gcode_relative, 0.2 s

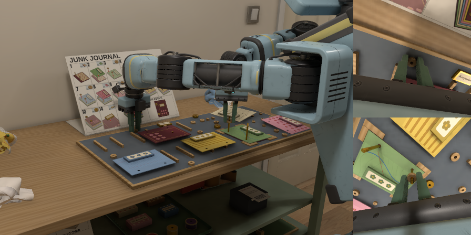R 458 96 69, 0 0 -100, 62 79 0, 19. L 656 375 26, 1 0 -100, 12 -99 0, 18. Base. Camera -486 1040 514, 76 -57 -32, -59 -81 3

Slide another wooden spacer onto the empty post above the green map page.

T1 G91 G1 X-0.3 Y0.1 Z-24.9 A0.0 B0.0 C0.0 S0.4
T2 G91 G1 X0.0 Y0.0 Z0.0 A0.0 B0.0 C0.0 S0.1
